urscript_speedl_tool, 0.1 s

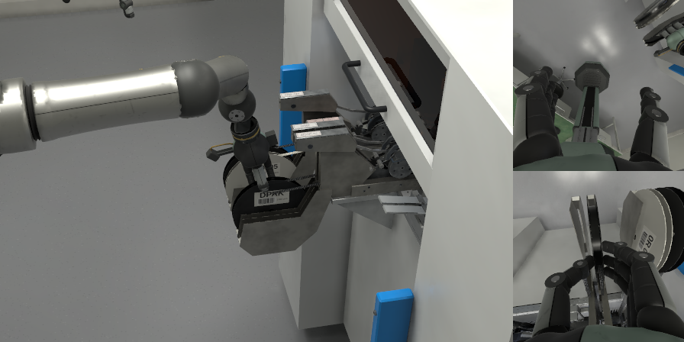R 13 1170 1493, 23 96 13, -20 -9 98, 8, tips 0 -13 144, 23 12 146, 0 13 146, -23 13 146. L -319 782 1599, 0 100 0, 83 0 -56, 126, tips 0 76 145, 23 -74 147, 0 -74 147, -23 -74 147. Camera 2053, 0 61 80, 100 0 0

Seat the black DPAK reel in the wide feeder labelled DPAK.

speedl(in_tool([-0.001, 0.004, -0.006, 0.00, 0.00, 0.00]), a=5) # right
rq_move(236) # right
set_thumb([0.000, -0.186, 0.085]) # right
set_index([0.000, 0.121, 0.044]) # right
set_middle([0.000, 0.121, 0.046]) # right
set_ring([0.000, 0.125, 0.048]) # right
speedl(in_tool([0.003, 0.002, 0.002, 0.00, 0.00, 0.00]), a=5) # left
rq_move(0) # left
set_thumb([0.000, 0.000, 0.000]) # left
set_index([0.000, 0.000, 0.000]) # left
set_middle([0.000, 0.000, 0.000]) # left
set_ring([0.000, 0.000, 0.000]) # left
